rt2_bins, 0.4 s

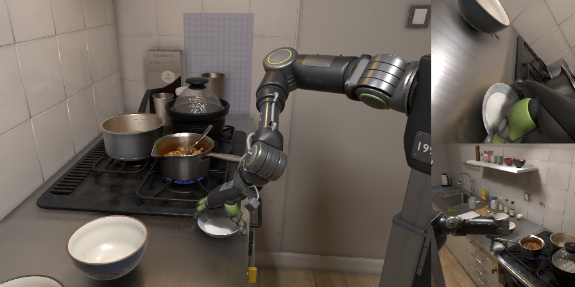R 354 -337 10, -15 -1 -99, 43 -90 -6, 83, tips 18 -1 114, 25 118 98, 7 117 105, -11 117 100, -30 102 87. Camera 814 208 513, -58 -72 -38, -78 62 0

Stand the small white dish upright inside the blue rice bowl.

0 128 128 128 128 128 128 0 127 127 127 128 127 128 128 128 128 128 128 128 129 126 129
